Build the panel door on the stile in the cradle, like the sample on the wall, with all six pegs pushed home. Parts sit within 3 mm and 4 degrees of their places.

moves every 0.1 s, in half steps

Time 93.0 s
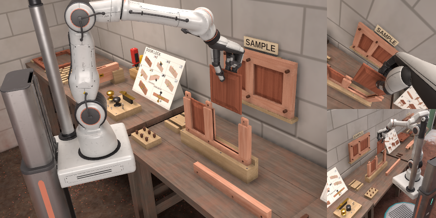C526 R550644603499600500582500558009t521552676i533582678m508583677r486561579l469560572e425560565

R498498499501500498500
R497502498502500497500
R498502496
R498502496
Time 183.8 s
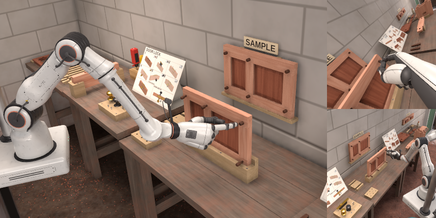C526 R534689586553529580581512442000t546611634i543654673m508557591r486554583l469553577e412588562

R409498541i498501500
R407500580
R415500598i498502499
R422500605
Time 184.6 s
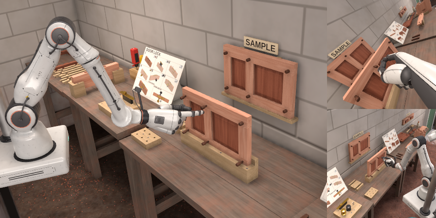C526 R504689620552529580581511443000t546611634i541656672m508557591r486554583l469553577e400577579

R482498550
R502498532
R517498522
R521498519
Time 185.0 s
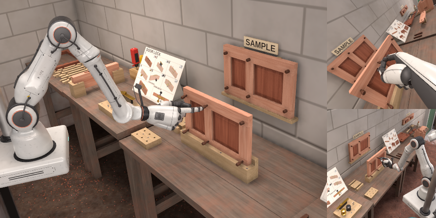C526 R505689629552529580581512443000t546611634i541657672m508557591r486554583l469553577e400578584

R516496523
R515496525i501499501
R521496524i501498501
R518498520
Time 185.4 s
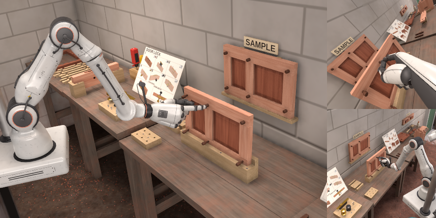C526 R508689633553529580581512442000t546611634i540659671m508557591r486554583l469553577e401579586

R512498519i501496502
hold
R509498517i502496502
hold
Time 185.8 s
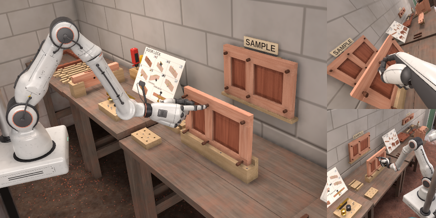C526 R508689633556529578579511439000t546611634i540657672m508557591r486554583l469553577e401579588

hold
R501498510i502496501
R491498504
R474498489
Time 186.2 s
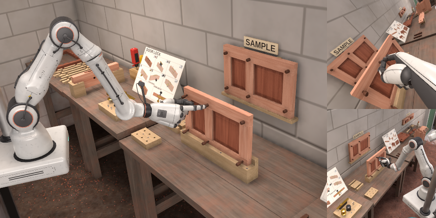C526 R508689633555529578579511440000t546611634i541658671m508557591r486554583l469553577e401579587

R453498482i501494502
R429500502
R413498537i499501500
R413500570i499503499
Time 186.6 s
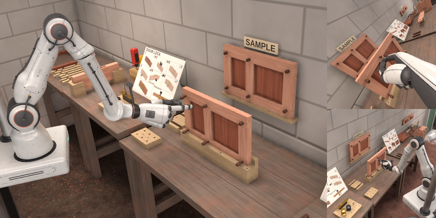C526 R492689637552529580581512443000t546611634i542654673m508557591r486554583l469553577e396575588

R425500584
R443500582
R457498574
R477498556
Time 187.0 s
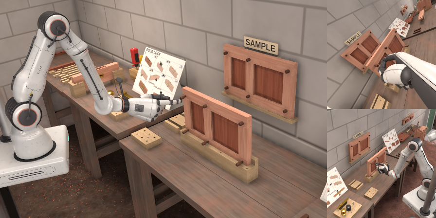C526 R480689654552529580581511443000t546611634i541656672m508557591r486554583l469553577e389575598

R494498543
R511500529
R518500520
R518496520
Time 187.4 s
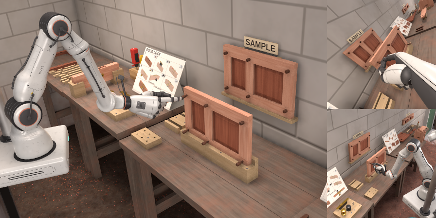C526 R483689660552529580581511443000t546611634i541656672m508557591r486554583l469553577e389576602

R515494522
R517494526
R523496525
R518498520
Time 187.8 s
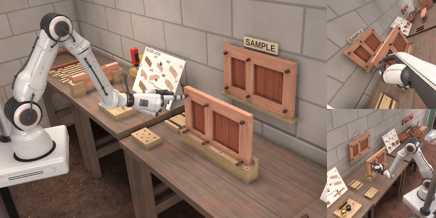C526 R486689663553529579580512442000t546611634i541659671m508557591r486554583l469553577e390577604

R511498516i500496502
Ri501496502
R510498515
Ri502495502
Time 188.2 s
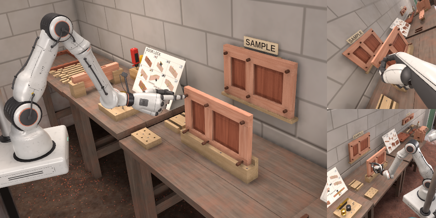C526 R486689664556529578579511440000t546611634i540658672m508557591r486554583l469553577e390578605

hold
R506498513
R501498510i502495502
R494498503
R477498489
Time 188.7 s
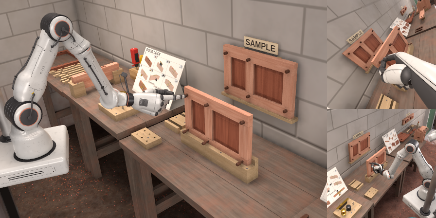C526 R486689664555529578579511440000t546611634i541658672m508557591r486554583l469553577e390578605

R460504474
R454534468
R459572467i499502499
R475606476i499503499
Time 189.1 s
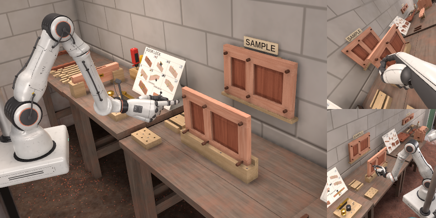C526 R477696658552529580581511443000t546611634i542653674m508557591r486554583l469553577e392580606

R490622485
R498620492500500500500
R500612493
R502594497
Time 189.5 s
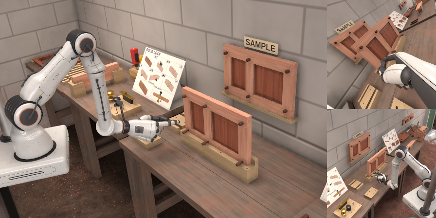C526 R476722656552529581582511444000t546611634i541656673m508557591r486554583l469553577e408602617

R505580499
R509558501500500500500
R513538505
R516516512
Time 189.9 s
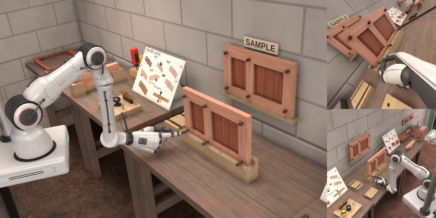C526 R478736657552528581582511444000t546611634i541656673m508557591r486554583l469553577e414616621

R518502517
R518494520
R521494524
R523494528i501500500
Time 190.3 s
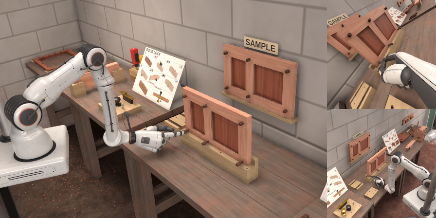C526 R482737660553528580581511442000t546611634i540657672m508557591r486554583l469553577e414617622

R521496524
R516496521
R513496521i500497501
hold
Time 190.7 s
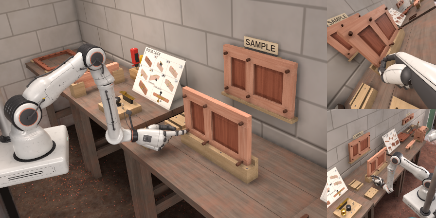C526 R484737662555529578579511440000t546611634i540658672m508557591r486554583l469553577e413617623

R512496519i501496501
hold
hold
R502496513i502495502
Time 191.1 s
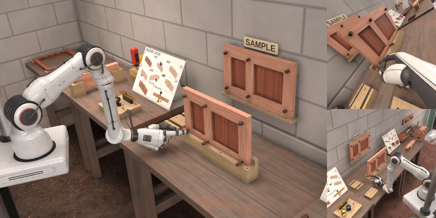C526 R485737662557529577578510439000t546611634i540657671m508557591r486554583l469553577e412617624

R493496505
R482496487
R474496466i501494503
R492498430i500495503
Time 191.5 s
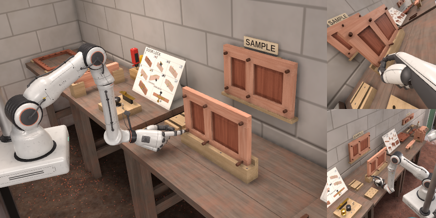C526 R481736660553529579581511442000t546611634i542653673m508557591r486554583l469553577e414616622

R523498405i499502500
R547498393i499503499
R553498397
R554496409
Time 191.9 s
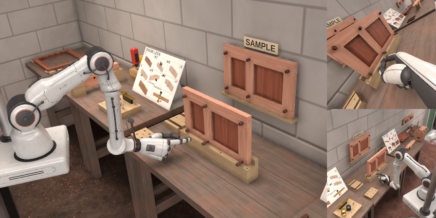C526 R490737639552529581582511444000t546611634i541655673m508557591r486554583l469553577e425616603

R550496427
R542496448
R534498469
R526498495
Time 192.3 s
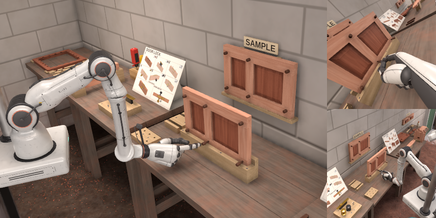C526 R499736627551528581582511444000t546611634i541656673m508557591r486554583l469553577e429616590

R522498513
R519500523
R522498527
R526496531
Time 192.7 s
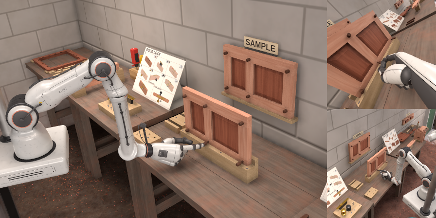C526 R503737629553529580581512442000t546611634i539657672m508557591r486554583l469553577e428617592

R526494531
R519496527i502498500
R515496525
Ri502497501
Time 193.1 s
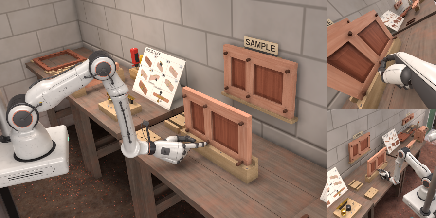C526 R507737632555529578579511440000t546611634i540658671m508557591r486554583l469553577e428617595

Ri502496501
R510496518i503496502
Ri503495502
R506496517i503495502
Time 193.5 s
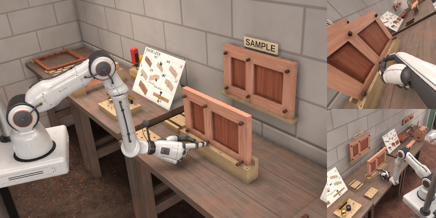C526 R507737632556529577578511439000t546611634i540657671m508557591r486554583l469553577e428617596

R502496513
R493496505i502495502
R480496486
R473498463i501494503
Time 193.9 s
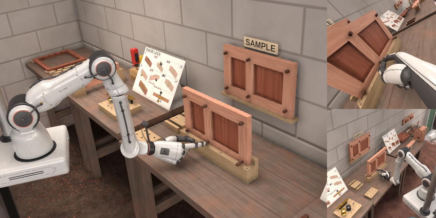C526 R506737632555529579580511440000t546611634i542658671m508557591r486554583l469553577e428617594

R494500427
R527502398503496499500i499502499
R554502383i498503499
R565502381
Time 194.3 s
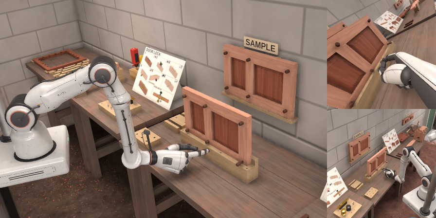C526 R509737612552528581582512443000t546611634i542654673m508557591r486554583l469553577e432618576

R566498388
R566496395
R562494409
R558492425497502501500
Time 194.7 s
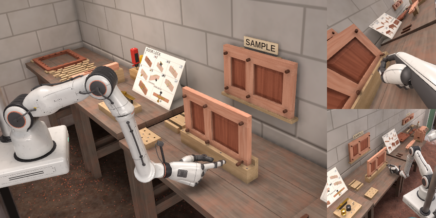C526 R524737590551527582582512444000t546611634i541655673m508557591r486554583l469553577e432622559

R547494447
R539494469497502501500
R527496497
R520496517
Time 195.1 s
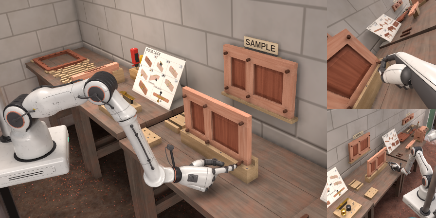C526 R533736581551528581582512444000t546611634i541655673m508557591r486554583l469553577e432624554

R517498526
R520498530i501500500
R524496535
R525496536i503499500
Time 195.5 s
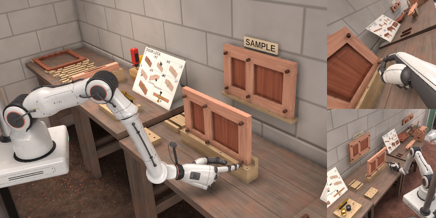C526 R537737585554528579580512441000t546611634i539658672m508557591r486554583l469553577e433625558

R522496534i503498500
R516496528
R513496526i503498501
Ri504497501
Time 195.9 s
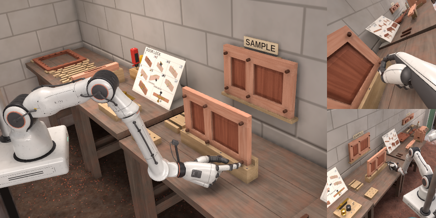C526 R539737586556528578578512439000t546611634i539657671m508557591r486554583l469553577e433625561

hold
Ri504497501
Ri503496502
R505494519
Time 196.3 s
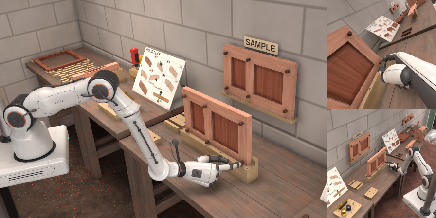C526 R539737587557528577578511439000t546611634i541657671m508557591r486554583l469553577e434625561

R501494514
R490494508
R472494493i502496502
R450490475
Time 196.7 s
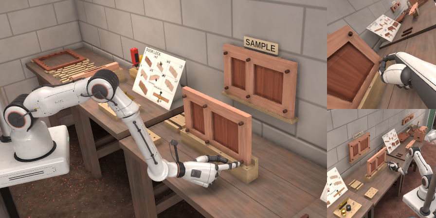C526 R538736587555528579580512441000t546611634i542658672m508557591r486554583l469553577e433624559

R426478452i499498501
R416464442i498502499
R429464451
R449472468i499502499
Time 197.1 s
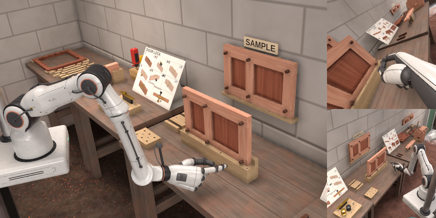C526 R522731577553529580581511442000t546611634i542654673m508557591r486554583l469553577e428615550

R473484487
hold
hold
hold
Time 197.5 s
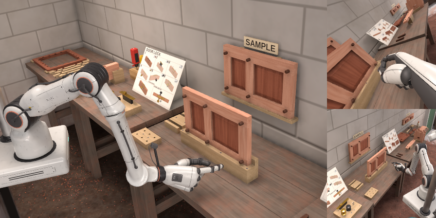C526 R518729574552529581582511443000t546611634i541656672m508557591r486554583l469553577e426613548

hold
Rt500491511i498499501m500499506r500499501
Rt496461534i494497503m499502536r500493514l502496507
Rt488424544i491494504m499536574r498513564l502497538
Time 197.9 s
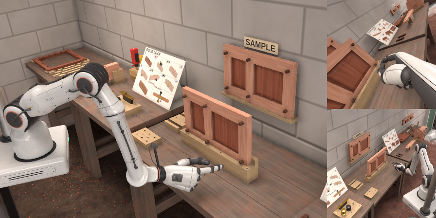C526 R518729574552528581582512444000t546606640i540655673m508556595r486553584l469553577e426613548

Rt481399531i491494503m498582576r493566587l497529571
Rt482419511m499578547r496591569l487582564
Rt486449497i498498501r498581525l489594529
Rt492475495m499523500r501539500l497558500
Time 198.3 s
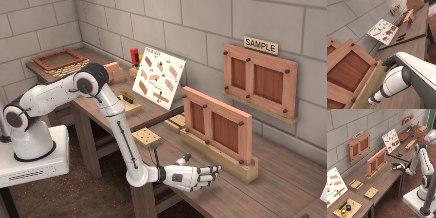C526 R518729574552528581582511444125t525496679i530649676m506635679r482633676l460622655e426613548

Rm499514499r501517497l501523491
Rl501509495
hold
Rr500501500l500502499
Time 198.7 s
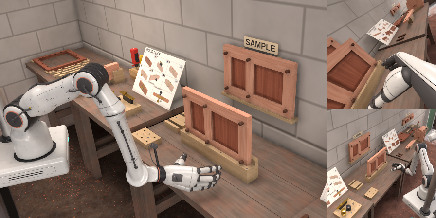C526 R518729574552528581582511444136t521484675i530649677m505649678r483650673l460647646e426613548

Rl500501500
hold
hold
hold
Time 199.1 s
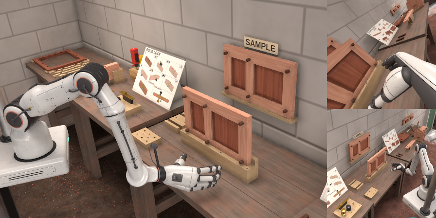C526 R518729574552528581582512444136t521484675i530649677m505649678r482650673l460646646e426613548

hold
hold
hold
hold
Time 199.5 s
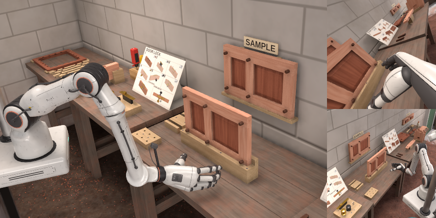C526 R518729574552528581582511444136t521484675i530649677m505649678r482650673l461646647e426613548

hold
hold
hold
hold
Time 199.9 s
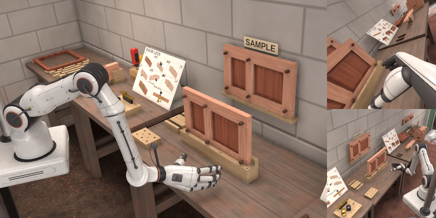C526 R518729574552528581582511444136t521484675i530649677m505649678r482650673l461646647e426613548

done
